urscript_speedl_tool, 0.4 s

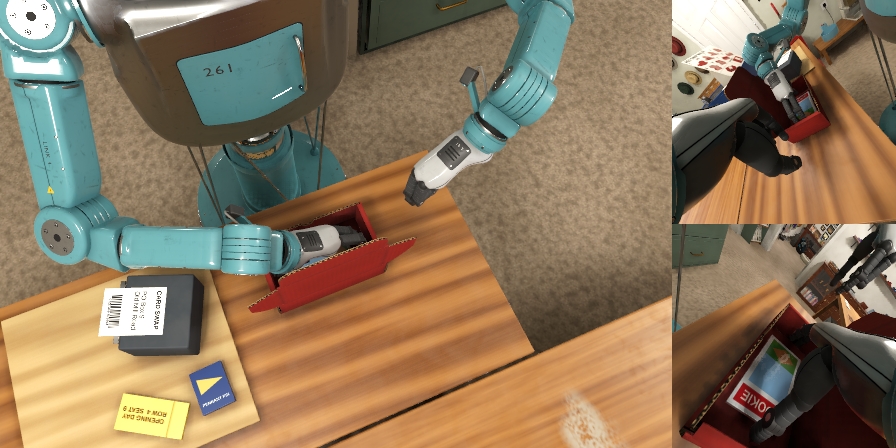R -36 906 293, 1 100 0, 93 0 37, 96, tips 14 -27 114, 21 121 114, 4 122 116. L 139 799 369, -7 100 -5, 80 9 59, 18, tips 15 -24 124, 15 -70 125, 6 -44 74. Base. Camera 930, -1 93 37, 100 1 0

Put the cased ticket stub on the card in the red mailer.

speedl(in_tool([0.000, -0.052, -0.190, 0.00, 0.01, 0.14]), a=5) # right
rq_move(0) # right
set_thumb([0.000, 0.000, 0.000]) # right
set_index([0.000, 0.000, 0.000]) # right
set_middle([0.000, 0.000, 0.000]) # right
speedl(in_tool([0.000, 0.000, 0.000, 0.00, 0.00, 0.00]), a=5) # left
rq_move(208) # left
set_thumb([0.000, 0.000, 0.000]) # left
set_index([0.000, 0.000, 0.000]) # left
set_middle([0.000, 0.000, 0.000]) # left
set_base([0.000, 0.000, 0.000])
